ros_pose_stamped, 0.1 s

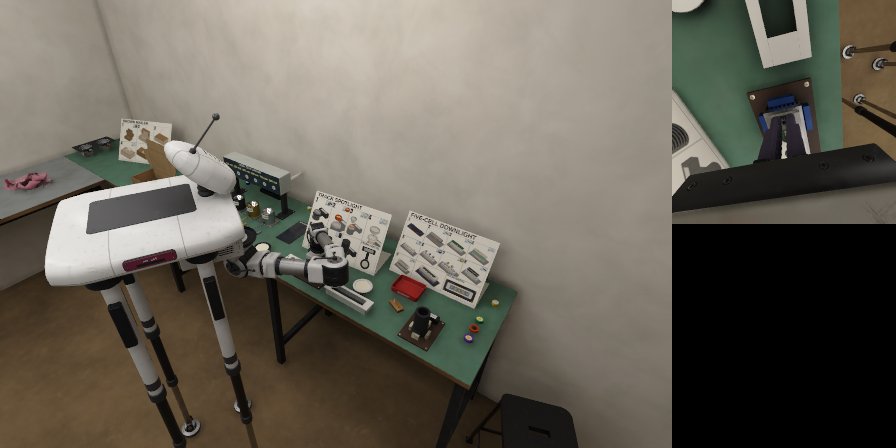R 583 106 61, 0 -1 -100, -88 -47 1, 8. Base. Camera 99 -1138 1247, 34 75 -57, 91 -42 0
pose: {position: {x: 0.5832, y: 0.1064, z: 0.0613}, orientation: {x: 0.858, y: -0.514, z: 0.002, w: 0.004}}
gripper: {position: 0.0079}
base: {forward: 0.0000, left: 0.0000, turn_left: 0.000}

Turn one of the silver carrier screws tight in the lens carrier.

pose: {position: {x: 0.5830, y: 0.1062, z: 0.0613}, orientation: {x: 0.708, y: -0.706, z: 0.000, w: 0.002}}
gripper: {position: 0.0000}
base: {forward: 0.0000, left: 0.0002, turn_left: 0.000}
